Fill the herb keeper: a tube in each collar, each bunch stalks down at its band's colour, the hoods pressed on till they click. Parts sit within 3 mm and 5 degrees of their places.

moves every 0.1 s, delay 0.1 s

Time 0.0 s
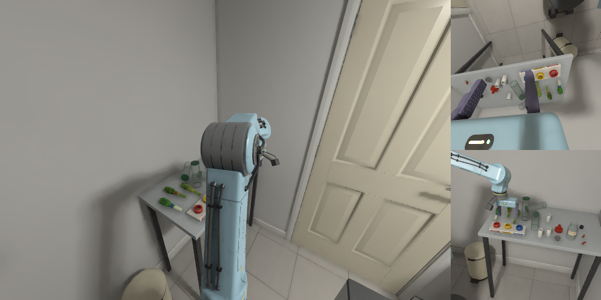C525 R530599388499600500445500416072e500532314

hold
B505500500
B518500500
B532499500
B540499500
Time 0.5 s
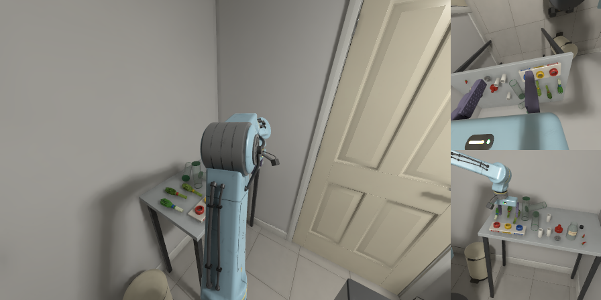C525 R530599388499600500445500416072e500532314

B537500500
B520500500
B505500498
B498500491
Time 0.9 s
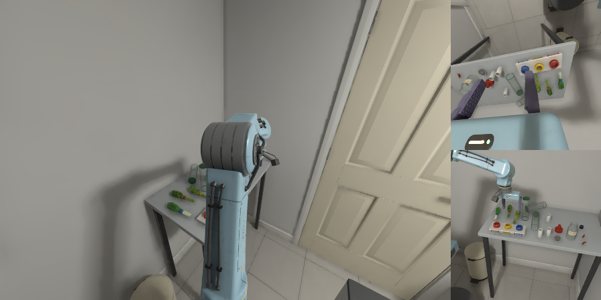C525 R530599388499600500445500416072e500532314

B498500481
B499500470
B500500460
B500500450
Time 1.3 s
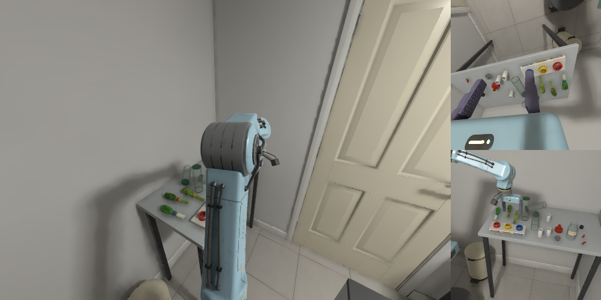C525 R530599388499600500445500416072e500532314

B500500443
B500500436
B500500430
B500500426
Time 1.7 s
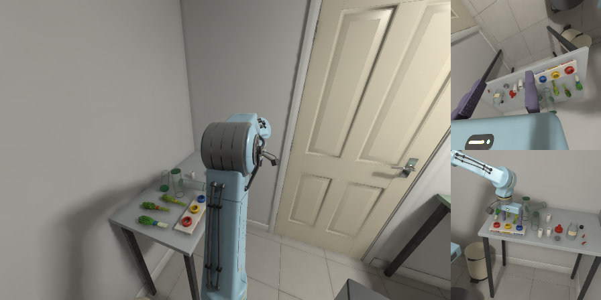C525 R530599388499600500445500416072e501532314

B500500423
B500500420
B500500421
B500500422
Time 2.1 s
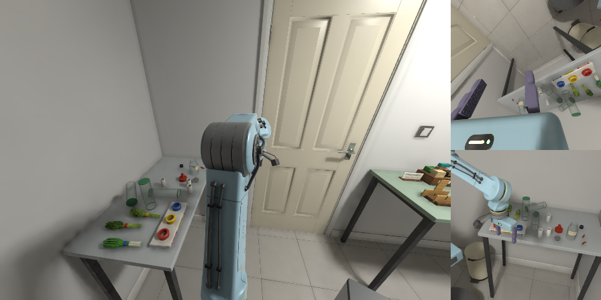C525 R530599388499600500445500416072e500532314

B500500425
B500500429
B500500434
B500500442
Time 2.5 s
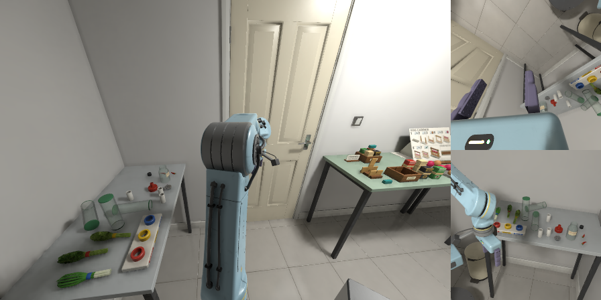C525 R530599388499600500445500416072e500532314

B500500450
B500500458
B500500469
B500500479
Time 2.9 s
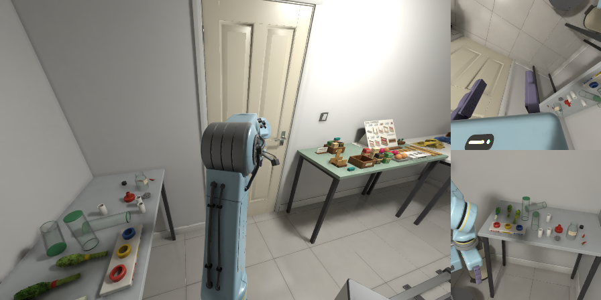C525 R530599388499600500445500416072e500532314

B500500489
hold
hold
R498501500
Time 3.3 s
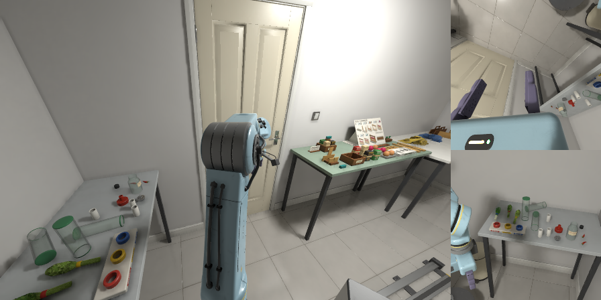C525 R530599388499600500445500416072e500532314

R489503501500499500500
R477507503500497501500
R462512505500496502500
R451516506500495502500
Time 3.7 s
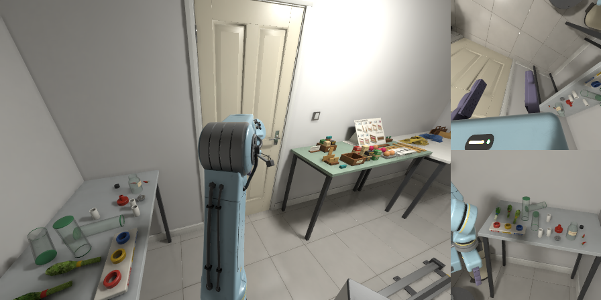C525 R520602389498600500448499415072e498532313

R445517507500494502500
R443518507500493502500
R442518507501494502500
R442518507501494502500
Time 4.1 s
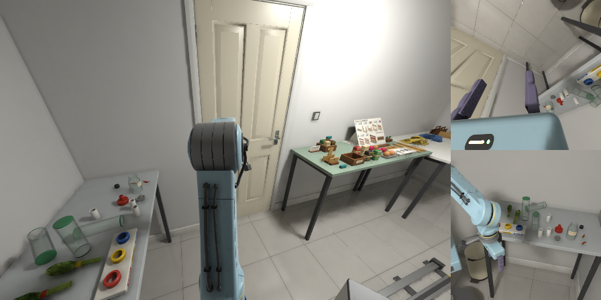C525 R496610392495600500456498410072e492533315

R440519507501493503500
R442519507500493503500
R441518507500494503500
R441517507501494503500
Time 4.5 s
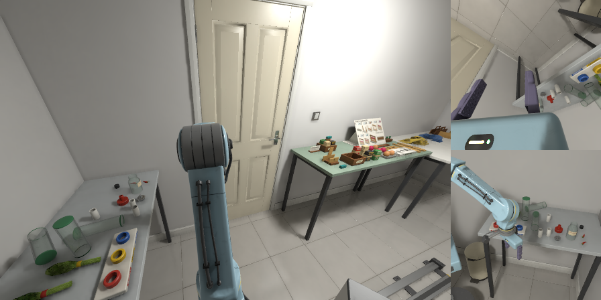C525 R470618395491600500466497406072e485536321

R441518506501494503500
R441518506501493503500
R442518507501493503500
R442517506501494503500
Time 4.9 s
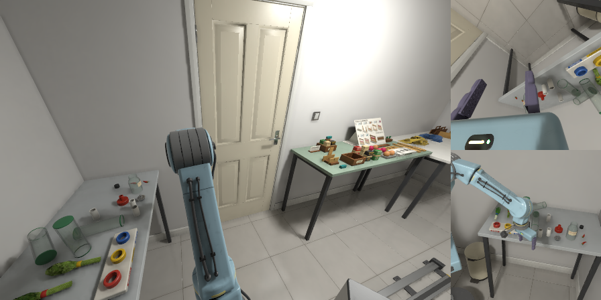C525 R445626398487599500475497403072e475542328

R441518505501494503500
R441518505501494503500
R440519505501494503500
R441519505502494502500
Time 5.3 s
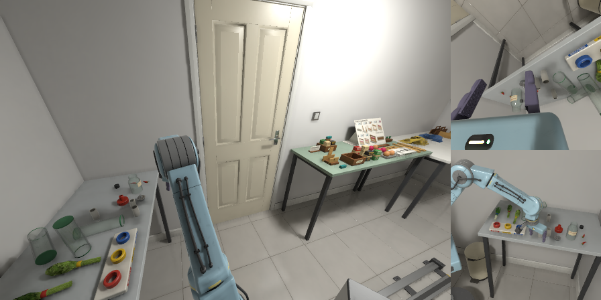C525 R419634401483599499485497401072e463550336

R441520504502494503500
R443519504501495503500
R443520504501496503500
R443520503501496503500
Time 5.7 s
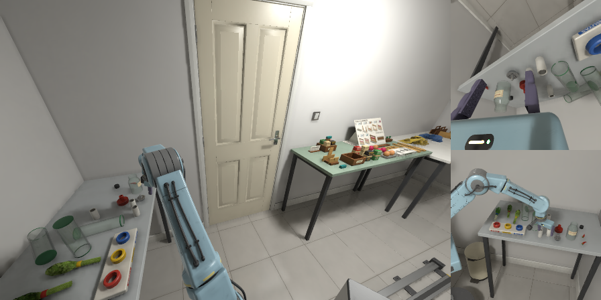C525 R394642403480598500493498400072e450563342

R445519502501496503500
R450518502501497503500
R461514501501497502500
R474509501501498501500
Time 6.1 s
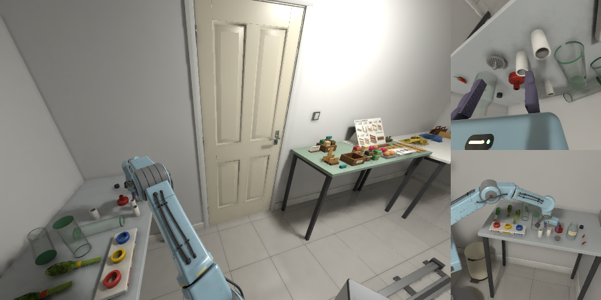C525 R374650403477597499498499400072e440576345

R487504501
R495502501
hold
hold
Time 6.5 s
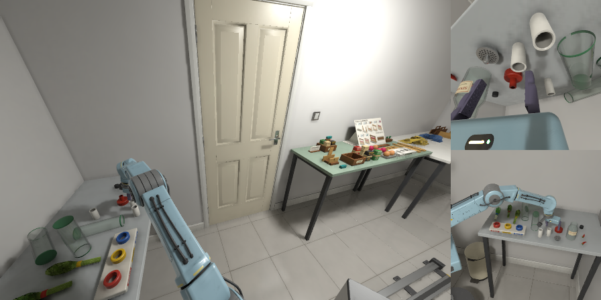C525 R368651404476597500499500400072e435583346

hold
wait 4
R501500501
hold
hold
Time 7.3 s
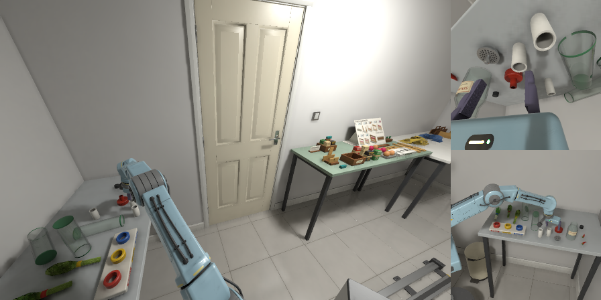C525 R369651404476597500499500400072e435583347

hold
R500502497500500500471
R501505494
R499510495
R497514498
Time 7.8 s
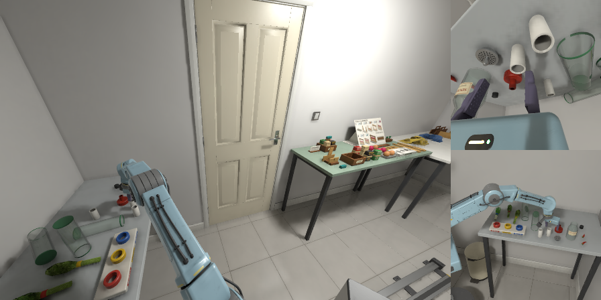C525 R369653403476597500499500400055e435582346

R496520499
R495521500
R495518503
R496513505
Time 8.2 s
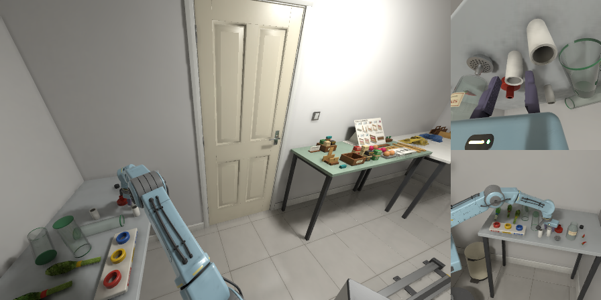C525 R367661403476597500499500400043e433587347

R499507504
hold
hold
hold
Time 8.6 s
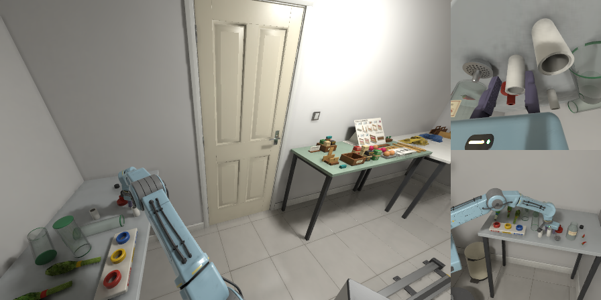C525 R366663404476597500499500400043e433589348

R500500500500500500482
hold
hold
hold
hold
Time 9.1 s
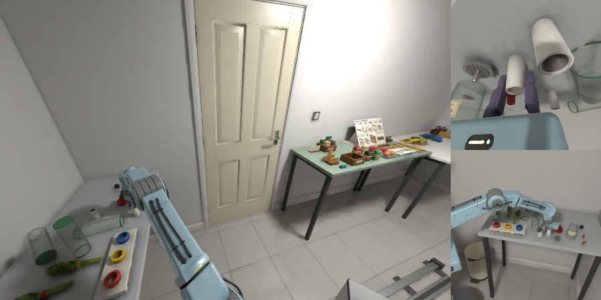C525 R366663404476597500499500400028e433589348

hold
R500500500500500500496
hold
hold
hold
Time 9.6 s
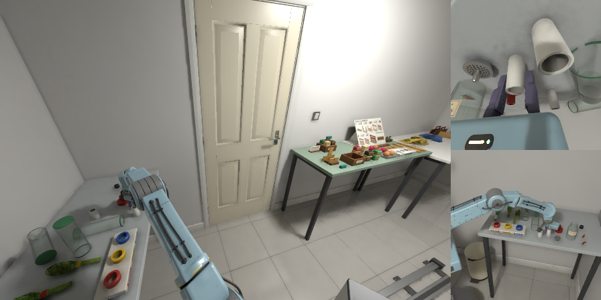C525 R366663404476597500499500400028e433589348

hold
R500488499
R500476496500498500500
R499468485501494500500
R499468471501490500500
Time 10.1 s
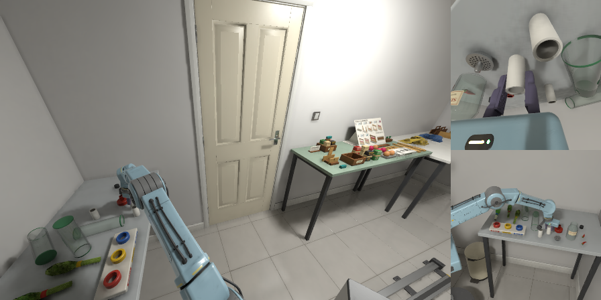C525 R366657403476597500501500400028e433587347

R503473460501488500500
R509480455501488500500
R515488453500489499500e514460474
R519495454499491499500e515465475
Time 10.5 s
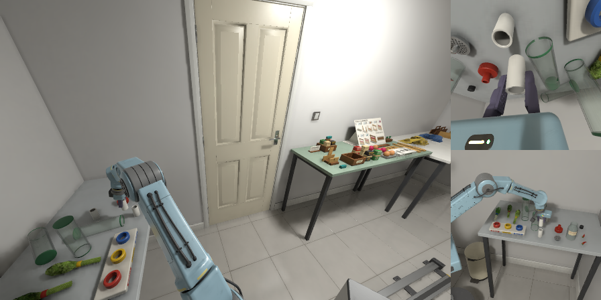C525 R370646383476597497519501402028e439566335

R522500453499492500500
R523503455499492500500
R522506457499491499500
R520509463499492499500
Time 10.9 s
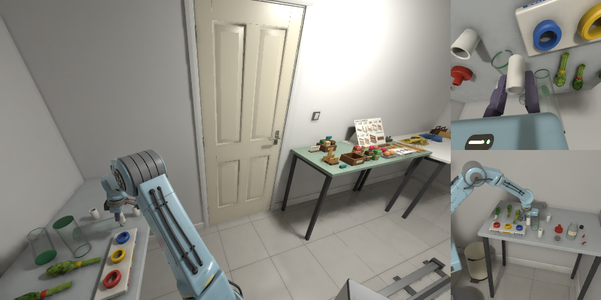C525 R379647363477597493532500405028e446554327

R516508471499494500500
R512505481499496500500
R506503490500497500500
hold
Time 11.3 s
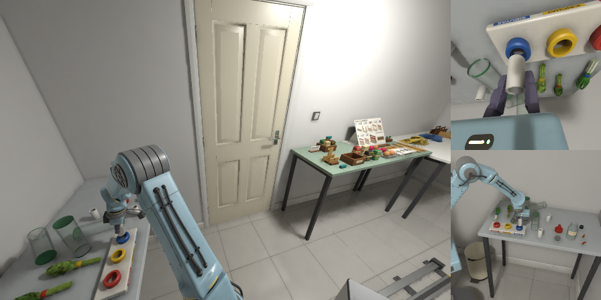C525 R384650354478597491538500408028e450550324

R500500499500500500500
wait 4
R499504501
R499509501
R499514501
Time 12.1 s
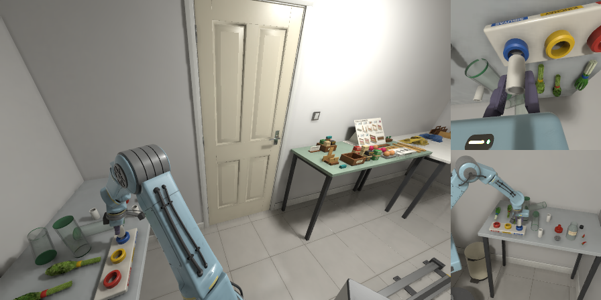C525 R384651354478597491538500408028e449551325

R500516500
R500514500
R500510500
R500506500
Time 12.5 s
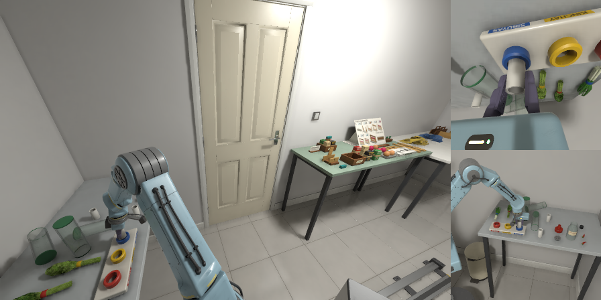C525 R384657354478597491538500408028e447553327

hold
hold
R500501500499500500512
hold
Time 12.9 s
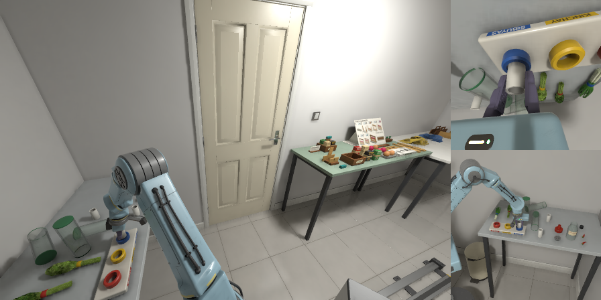C525 R384658354478597491538500408028e447554327

hold
hold
hold
hold
R503488500
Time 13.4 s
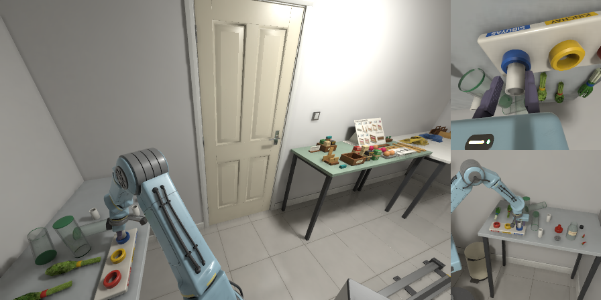C525 R384658354478597490538499408040e447554327

R506477502
R505474508501501499500
R500479517501503498500
R494487529501504496500
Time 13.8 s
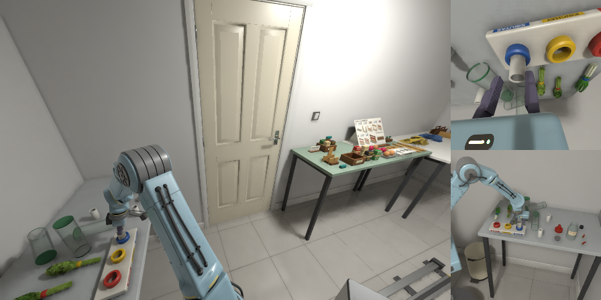C525 R385650355478597491538500407040e450550325

R490493541502505494500
R489502546502506493500
R492506547502507494500
R494507544502507496500
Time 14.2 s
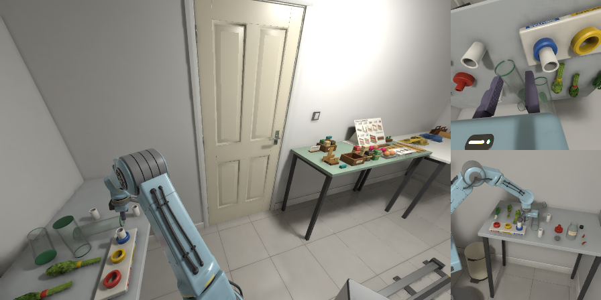C525 R382647374486599495530499404040e443559332

R495506539502506497500
R495505529501504498500
R497504520500503499500
R499502511
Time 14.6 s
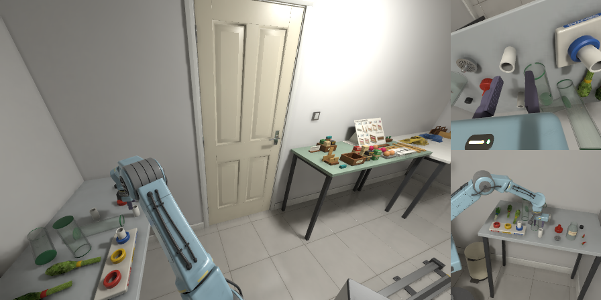C525 R380650389490599497522499402040e439569338

R499500504
hold
hold
hold
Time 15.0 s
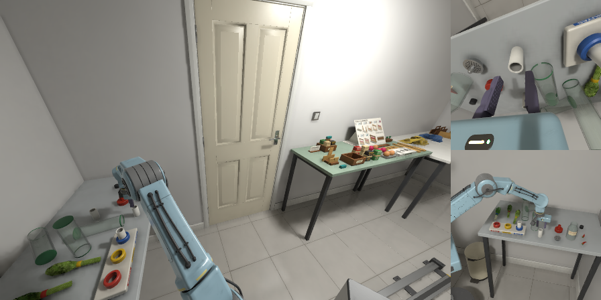C525 R379650391490599497521499402040e439570339

hold
hold
R499510499501500500503
R499521499
R498526499
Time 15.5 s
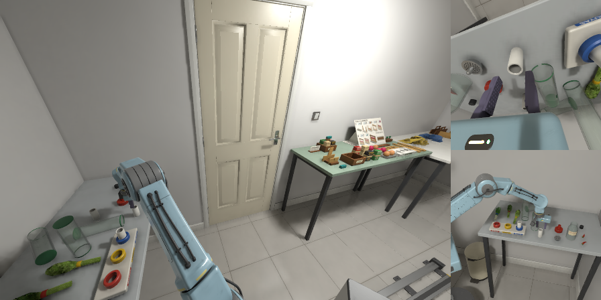C525 R379655390490600498521500402043e438571339

R498523500
R497518503
R497513505
R499507504
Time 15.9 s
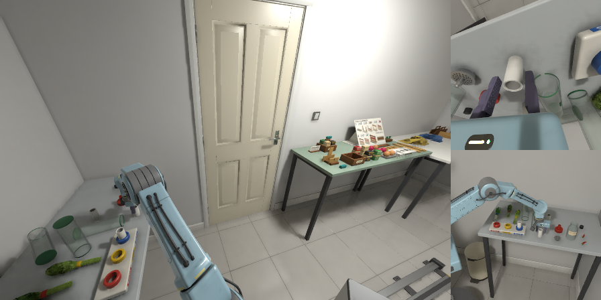C525 R378663391490600498521500402043e436576342

hold
hold
hold
R500500500500500500482
hold
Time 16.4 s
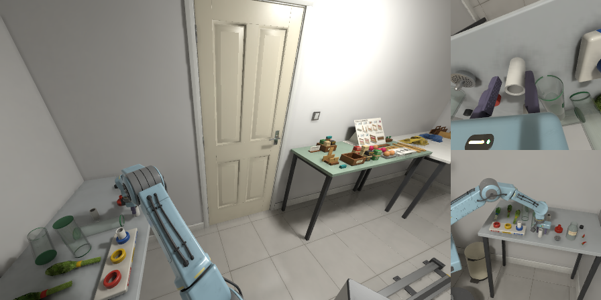C525 R378663392490600498521500402043e435576342

hold
hold
hold
R500500500500500500496
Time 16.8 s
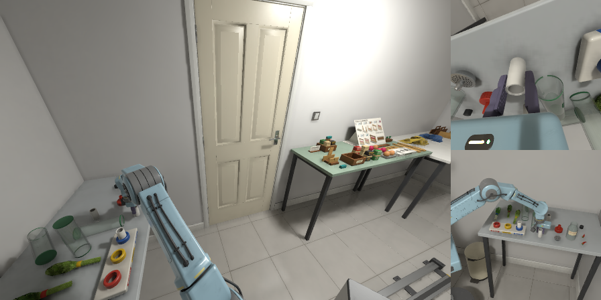C525 R378663392490600498521500402028e435576342

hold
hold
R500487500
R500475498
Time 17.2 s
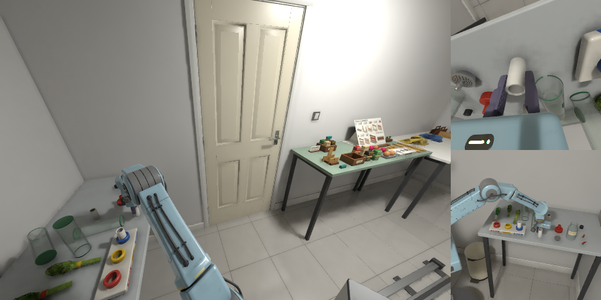C525 R378663392490600498521500402028e436575341

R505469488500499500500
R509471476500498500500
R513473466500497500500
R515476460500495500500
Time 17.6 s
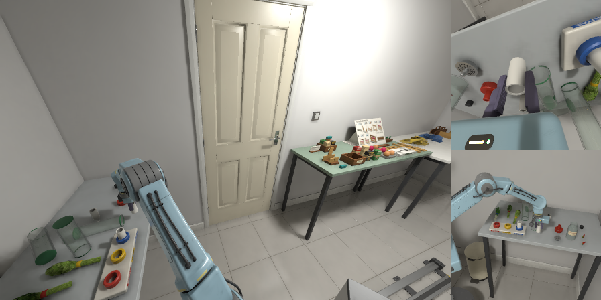C525 R381650385490599498523500403029e441563334

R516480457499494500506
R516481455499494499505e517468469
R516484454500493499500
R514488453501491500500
